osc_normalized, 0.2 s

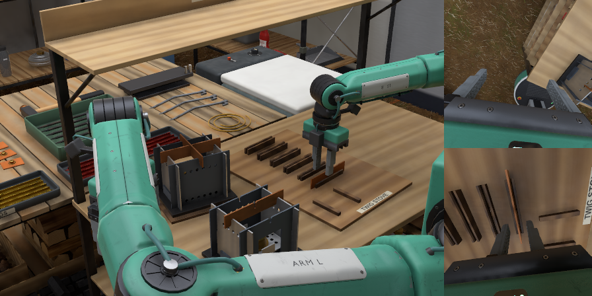R 531 -293 58, 0 1 -100, -98 21 0, 30. L 579 348 226, 0 0 -100, 0 -100 0, 110. Base. Camera -44 914 820, 53 -71 -47, -81 -59 -2

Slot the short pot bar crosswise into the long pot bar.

[0.000, 0.004, -0.075, 0.000, 0.000, 0.000, 0.45, 0.000, 0.000, 0.000, 0.000, 0.000, 0.000, -1.00, 0.000, 0.000, 0.000]
